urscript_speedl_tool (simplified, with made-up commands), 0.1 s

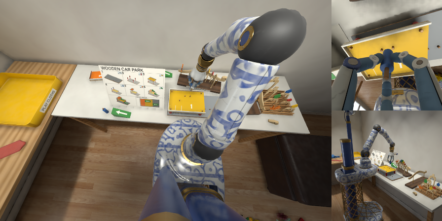R 177 609 446, -11 99 -3, 63 4 -77, 17, tips 0 -15 146, 14 9 146, -15 9 145. Base. Camera 785, 0 92 40, 100 0 0

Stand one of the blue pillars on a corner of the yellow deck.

speedl(in_tool([-0.146, -0.161, 0.055, -0.01, 0.02, -0.03]), a=5)
rq_move(217)
set_thumb([0.000, 0.000, 0.000])
set_index([0.000, 0.000, 0.000])
set_middle([0.000, 0.000, 0.000])
set_base([0.000, 0.000, 0.00])
